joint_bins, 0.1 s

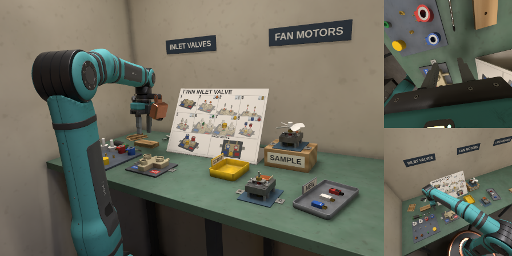R joints -32 -9 109 3 87 119, 457 263 112, -14 -1 -99, 99 5 -14, 44. Camera -300 -704 411, 72 65 -24, 66 -75 -7

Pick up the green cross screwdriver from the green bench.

122 134 122 130 129 135 102
